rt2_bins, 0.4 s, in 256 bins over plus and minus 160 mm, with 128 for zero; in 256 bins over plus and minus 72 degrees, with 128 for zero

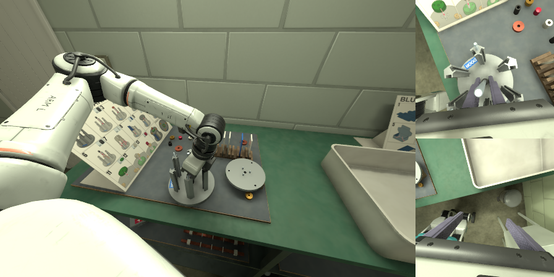R 383 -349 289, 0 0 -100, 0 -100 0, 128. L 381 268 52, -2 31 -95, 100 8 0, 25. Head 32 38. Camera 142 46 489, 67 42 -61, 53 -85 0

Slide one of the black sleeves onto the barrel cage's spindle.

0 128 128 128 128 128 128 0 128 128 146 128 128 128 206 128 128
